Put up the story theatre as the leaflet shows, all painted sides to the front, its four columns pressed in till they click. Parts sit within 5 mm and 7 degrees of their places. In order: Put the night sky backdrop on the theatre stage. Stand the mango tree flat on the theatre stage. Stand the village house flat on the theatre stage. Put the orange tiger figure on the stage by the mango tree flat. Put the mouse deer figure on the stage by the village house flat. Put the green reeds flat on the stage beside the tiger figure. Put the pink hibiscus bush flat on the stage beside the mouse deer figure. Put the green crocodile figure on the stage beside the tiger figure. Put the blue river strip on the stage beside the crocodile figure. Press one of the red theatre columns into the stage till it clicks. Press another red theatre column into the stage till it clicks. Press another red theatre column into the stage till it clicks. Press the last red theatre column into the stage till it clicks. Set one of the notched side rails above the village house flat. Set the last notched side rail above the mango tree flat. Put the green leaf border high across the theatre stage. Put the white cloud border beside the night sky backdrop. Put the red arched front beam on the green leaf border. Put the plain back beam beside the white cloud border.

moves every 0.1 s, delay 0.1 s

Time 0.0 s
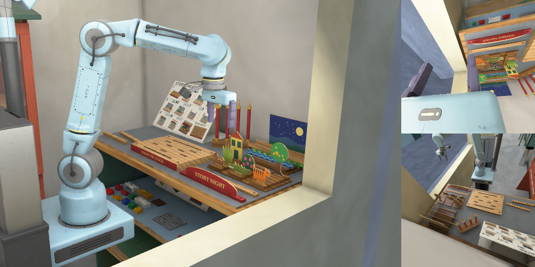C516 R511572546499600500434500575072e431512554

hold
R500498500
R500491500e500491500
R500483500e500482500
R500477500e500478500
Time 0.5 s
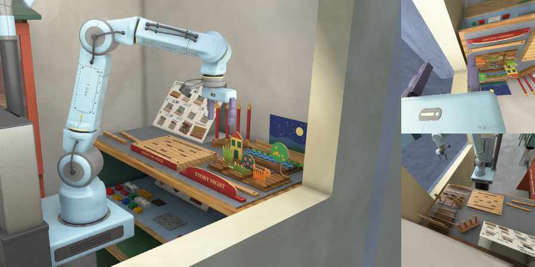C516 R511568546500600500434500575072e430508554

R500475500e500479500
R500477500e500479500
R500479500e500479500
R500479500e500479500
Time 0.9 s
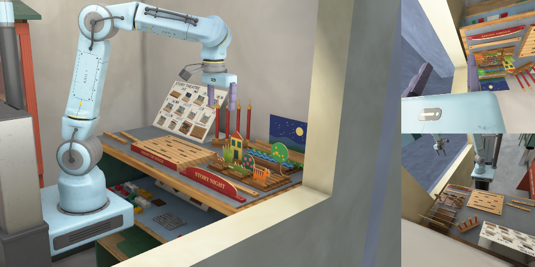C516 R511557546499600500434500575072e430499554

R500481500e500479500
R500487500e501481500
hold
hold
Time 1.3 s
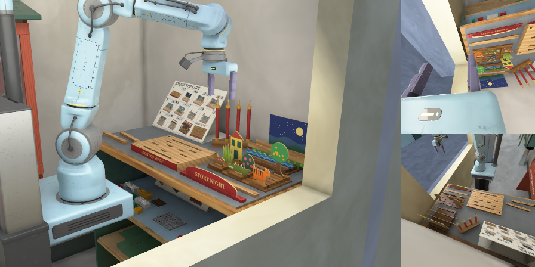C516 R511551546499600500434500575072e431491554

hold
hold
hold
R502487503500501500500
R505479508500503500460
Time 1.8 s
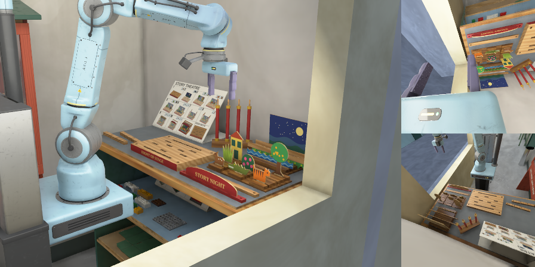C516 R511551547499600500434499575072e431492554

R512496519501509500460
R519519530502514500460
R523530536503516500463
R523530537503516500500
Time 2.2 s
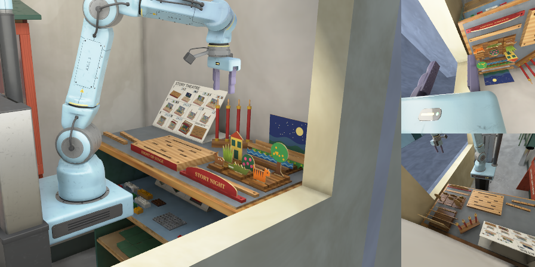C516 R518552556500600502446498584043e438493555

R522529537502516500500
R522529536502516499500
R523530537503517499500
R523530536503517500500
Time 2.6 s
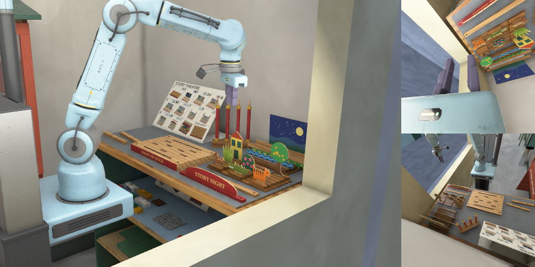C516 R527566573501600505469495595026e449498560

R523529535502516500500
R523529536502516499500
R523529536502517499500
R522529536502517499500
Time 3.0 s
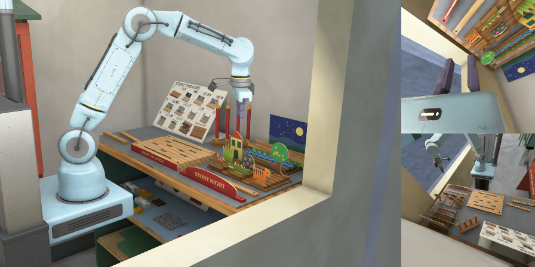C516 R538579589503600508494492599026e462505568

R522529536503516499500
R523529536503516500500
R523529535502516500500
R523530536502517499500
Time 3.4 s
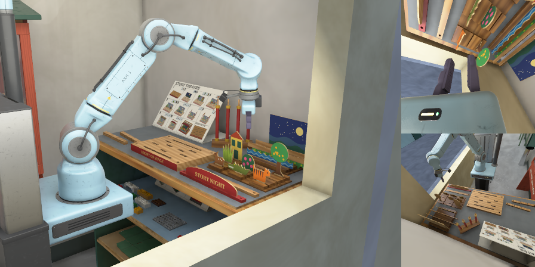C516 R548592604505599510519489598026e473515578

R523529536503517499500
R523529535503516500500
R523530535502516500500
R522529536502516499500
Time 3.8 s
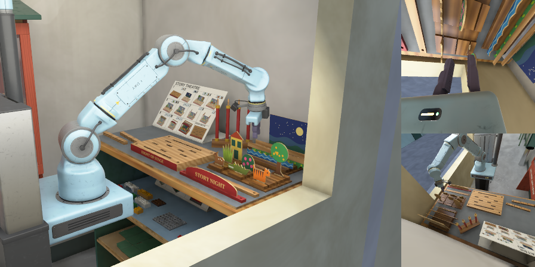C516 R558605620508599512543486589026e483529590

R522529536502516499500
R523529536503516499500
R523528534503516499500
R520525531502515500500
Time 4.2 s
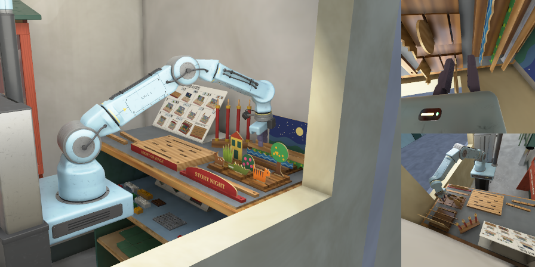C516 R568618636512599512563483575026e490548601

R517521525502512500500
R513516519502508499500
R507508510501504499500
hold
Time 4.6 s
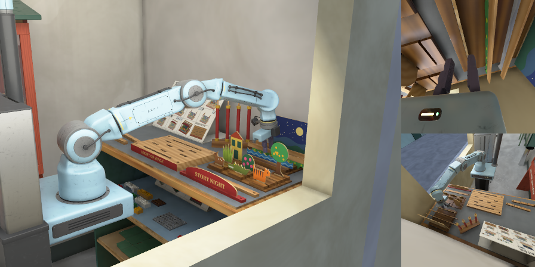C516 R574626647514598512575481564026e494565605

hold
hold
R499511500
R499521500500500501500
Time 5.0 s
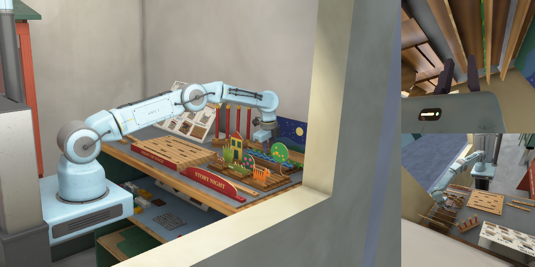C516 R575627647515598512575481564026e494566605

R498521499
R496515497
R490507492
R485502487
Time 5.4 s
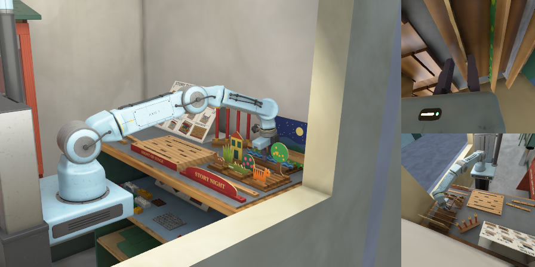C516 R573635646514598512575481564026e494564605

R481500483
R479500482
R478500482
R478500481
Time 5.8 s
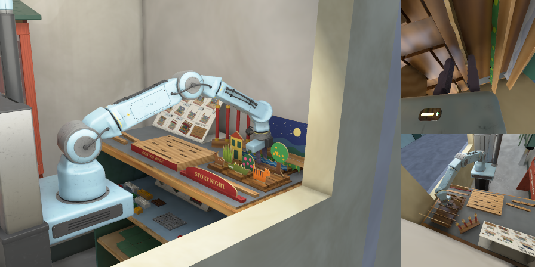C516 R565635639514598513575481564026e489549603

R478500481e492473488
R479500481
R480500482
R481500484
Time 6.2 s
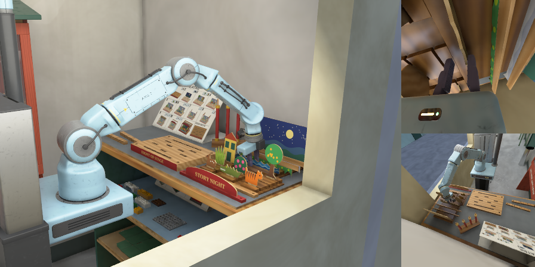C516 R556635631514598512575481564026e485538598

R488500490
hold
hold
hold
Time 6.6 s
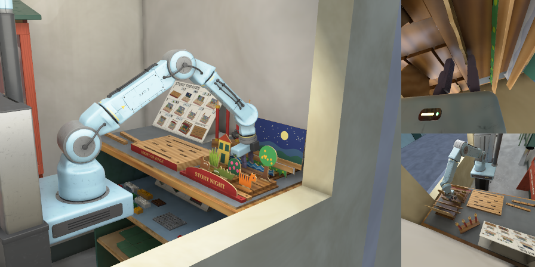C516 R552635628514598512575481564026e484536597

hold
hold
hold
R501499500
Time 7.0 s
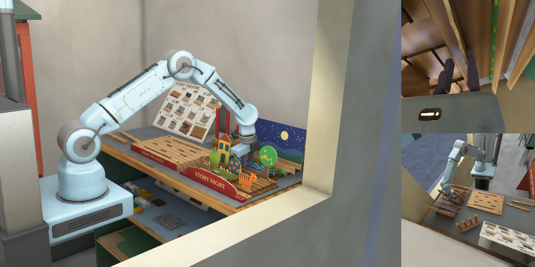C516 R552635628514598512575481564026e484536597

R502494501
R503487502
R503477503
R505470504501500499508
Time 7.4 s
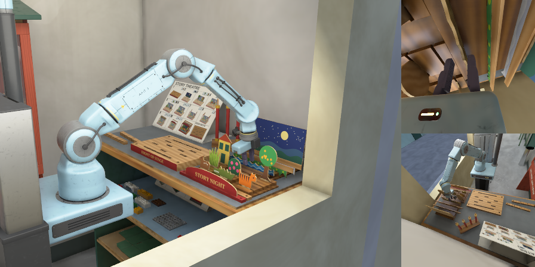C516 R553630628514598512575482564026e483534597

R515466513504500496500
R525468522506500493500
R531470527507500492500
R532470528507499491500
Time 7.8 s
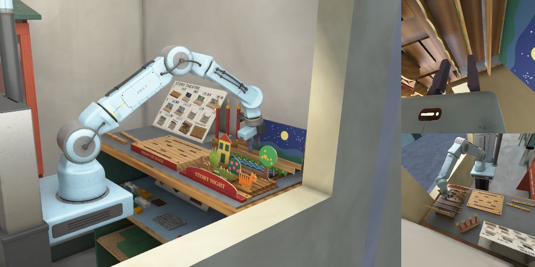C516 R562615637522595520573470562034e482533597

R532469528507499491500
R531470528508500491500
R530471526507500492500
R528473523506500492500
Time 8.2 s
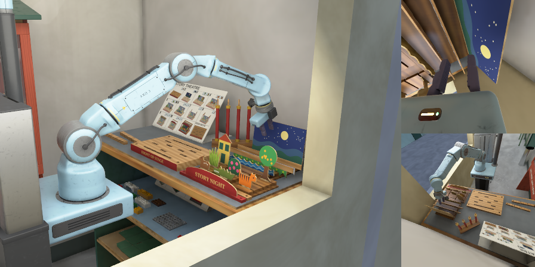C516 R576602649534589530568455558034e486541599

R523478520506500493500
R517484515505500495500
R510491507
hold
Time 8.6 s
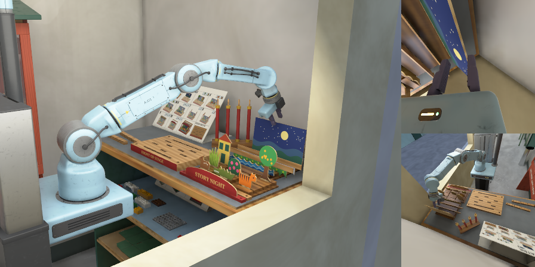C516 R584595655540585535564447555034e490549601

R500500500
hold
R500502501
R501511504
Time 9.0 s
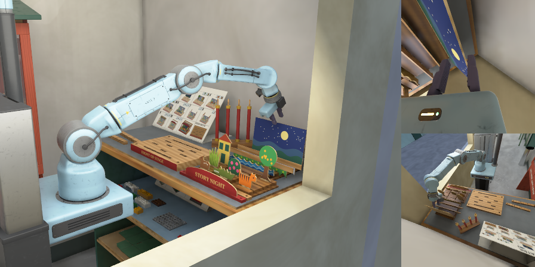C516 R584595655540584535564446555034e490549601

R502519507
R502519505499500501500
R500511501498500502500
R497505497497500503500
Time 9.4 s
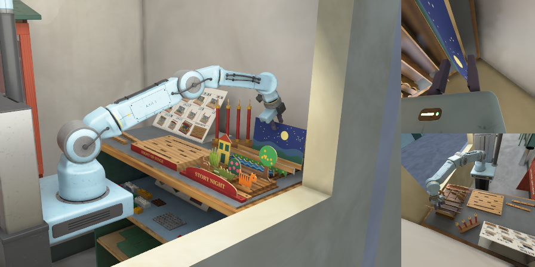C516 R584602657539586534565448556034e492554603

R495502496497500503500
R494501496497500503500
R494501495497500503500
R495500495497500504500
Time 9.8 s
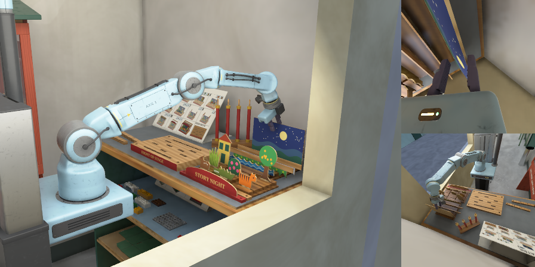C516 R582602655535589530567454558034e491554603

R495500495497500504500
R495501495497500503500
R494501496498500503500
R497500498499500502500
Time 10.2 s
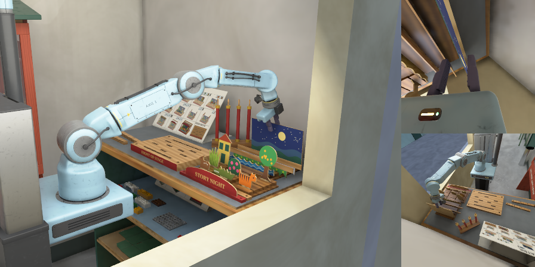C516 R580603653530592526570460560034e491553603

hold
hold
R500500499500500500472
hold
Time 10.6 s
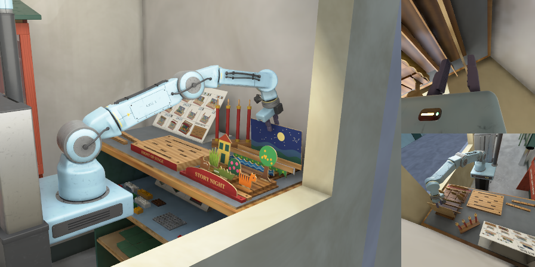C516 R580603653530592526570461560034e491554603

hold
hold
hold
hold
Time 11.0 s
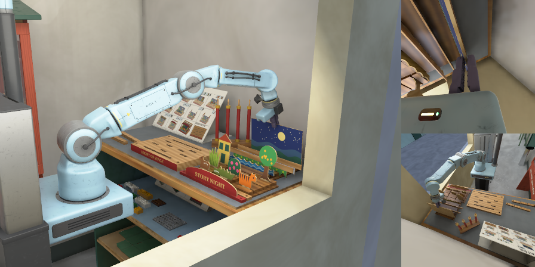C516 R579603653529592526570461560006e491554603

R499499500
R497497498499500501497
R494495495497500503500
R492495493496500504500
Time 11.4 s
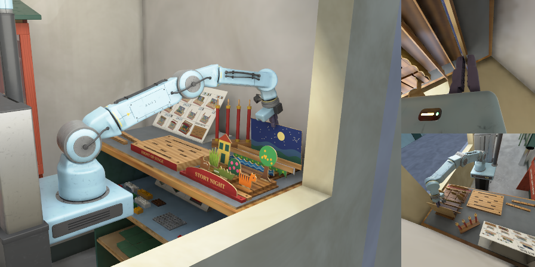C516 R578602652527593524571464561005e491553603

R490496492496500505500
R489497491495500505500
R490497491496500505500
R493493493498500503500
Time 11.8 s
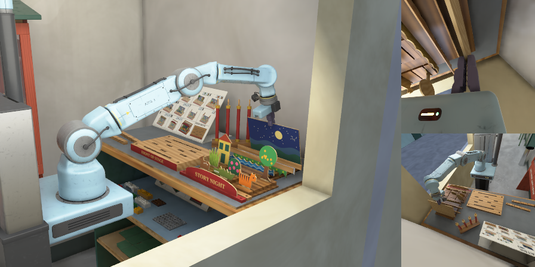C516 R573600648520596517573474563003e490551603

R496490495
R497492498
hold
hold
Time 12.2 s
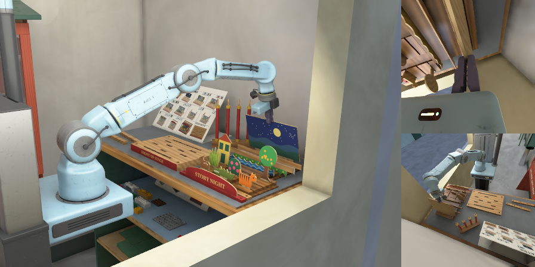C516 R572598647519597517573475563003e489548602

hold
R495485498
R489472497
R476471501
R466483507500500499500
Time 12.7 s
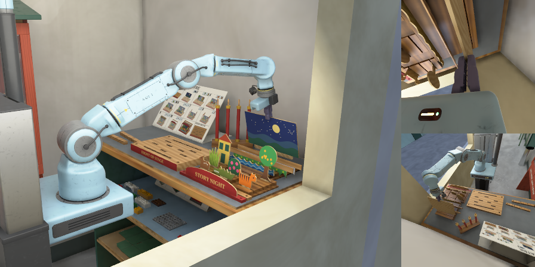C516 R569590646519597517573474563003e484539602

R458491512501500499500
R454497514502500499500
R452501516501500498500
R451502517501500498500
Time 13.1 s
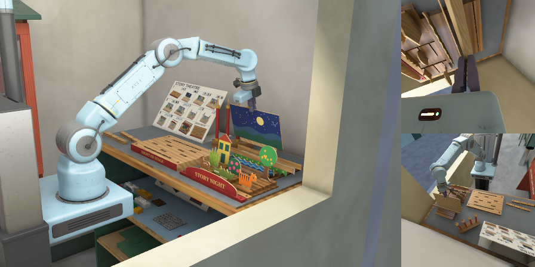C516 R550587651521596519573472563003e467521603

R450502517
R452502516501500499500
R451502517501500499500
R450501517501500499500
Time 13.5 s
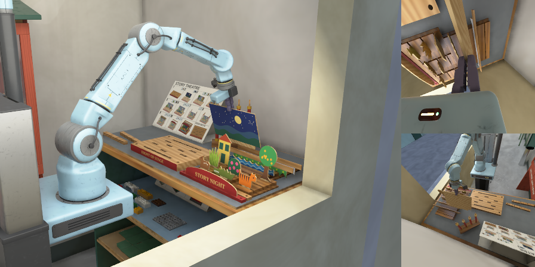C516 R528588659524595520572469562003e451512604

R451502516501500499500
R452502516501500499500
R452502517501500499500
R450501517502500499500
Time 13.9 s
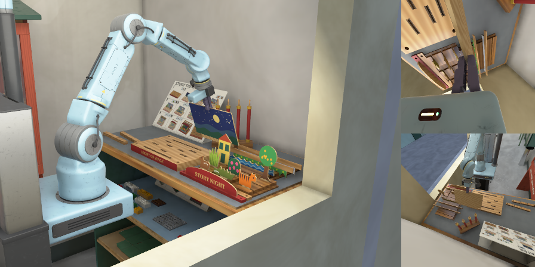C516 R507589666525594522572467561003e437506605

R451502516
R451502516501500499500
R454505516501500498500
R456509515
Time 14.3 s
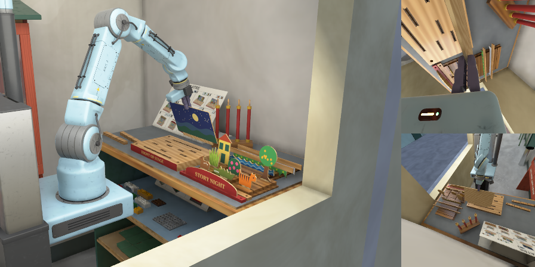C516 R485590673527593524571464560003e424503606

R469515511501500499500
R484520506
R495516502
hold
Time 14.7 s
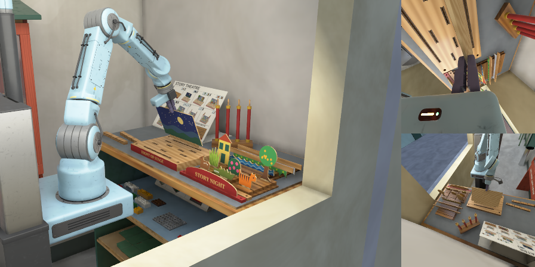C516 R474597677529593524571462560003e420505609

hold
hold
R504500503
R508500506
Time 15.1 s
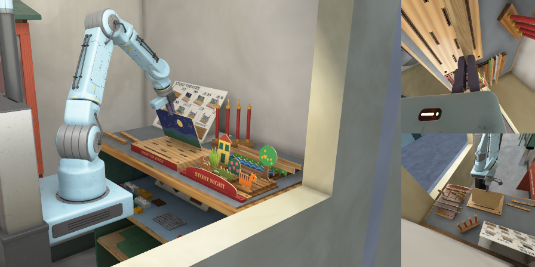C516 R474598677529593524570462560003e420505610

R508502506
R506504504
R502503502
R500502501
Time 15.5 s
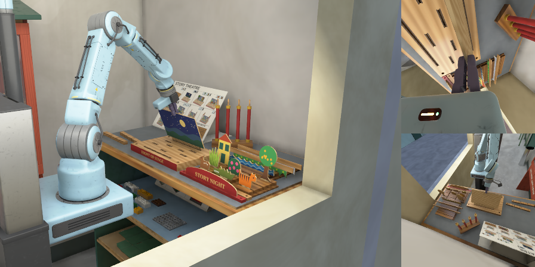C516 R477599680529593524571462560003e422507612

R498501499
R499501499
R504499503497500504500
R509497508493500508500
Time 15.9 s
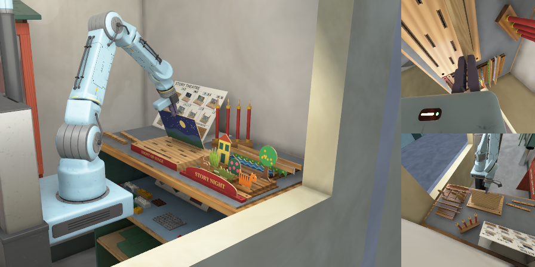C516 R476599680528593524571463560003e423507613

R513496510492500509500
R513496510492500509500
R513497511492500509500
R514499512492500510500
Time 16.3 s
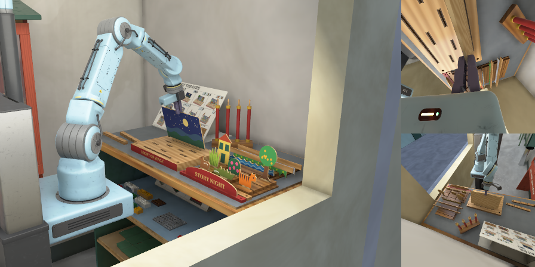C516 R482598684515598512575481564003e432514619

R514499511492500509500
R513499511493500508500
R508501507495500505500
R504503503
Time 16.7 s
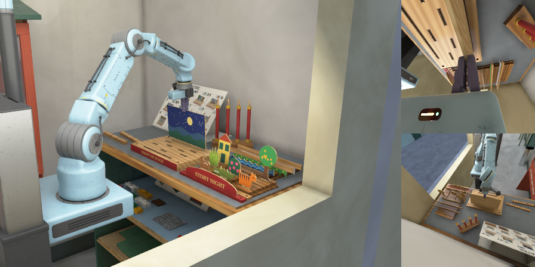C516 R487597689501600501576498565003e440524626

hold
hold
hold
hold
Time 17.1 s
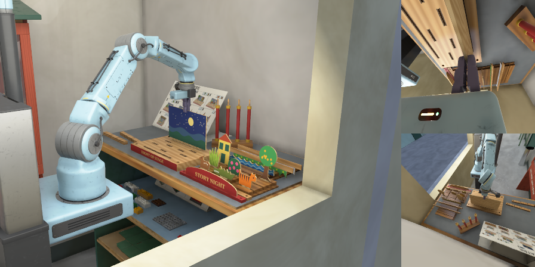C516 R488598689501600500576500565003e441524626

R500503500
R500506500
R500506500
R500504500
hold
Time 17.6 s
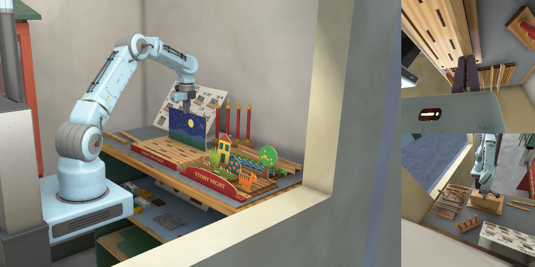C516 R488600689501600500576499565003e441525627

R500501500
hold
hold
R500501499500500500503
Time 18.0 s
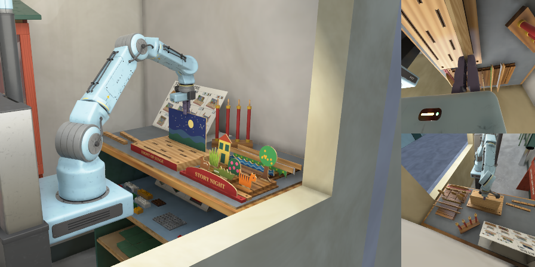C516 R488601689501600500576499565003e441525627

hold
R501497500
R501491501
R502483499
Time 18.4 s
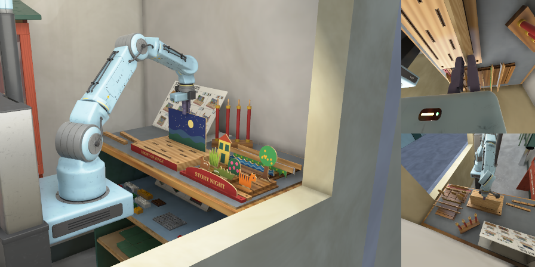C516 R488599689501600500576499565008e441525627

R503474497
R510477488500500500522
R523492474
R532503464
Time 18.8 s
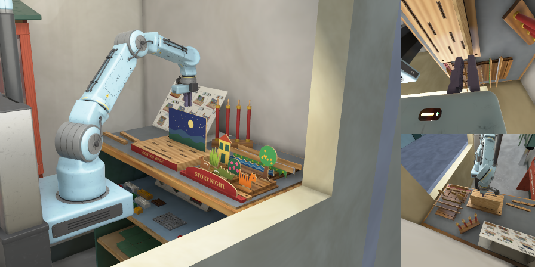C516 R493591683501600500576499565017e442521622

R534506461
R533505461
R533506462
R533506462
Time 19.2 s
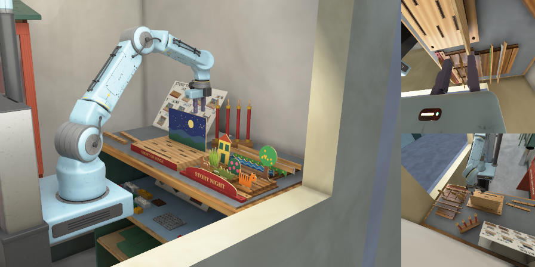C516 R508594666501600500576499565030e449518615

R533505462
R533505461
R533506461
R533506462
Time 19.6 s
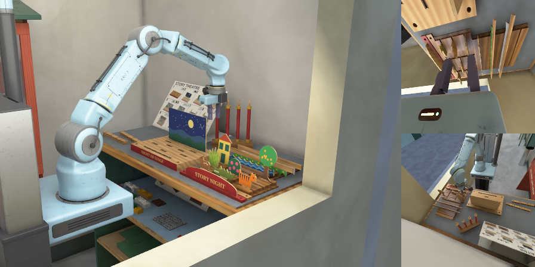C516 R523596649501600500576499565030e457518608

R533506463
R534506462
R534505461
R533506461
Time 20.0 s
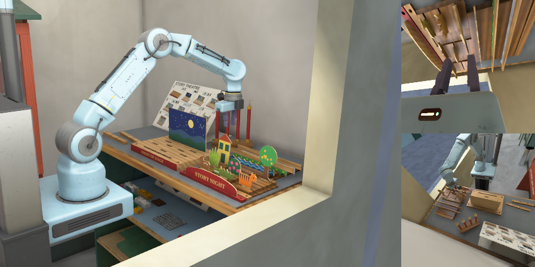C516 R538599632501600500576499565030e467520601

R533506462
R533506462
R533506462500500501500
R532505463
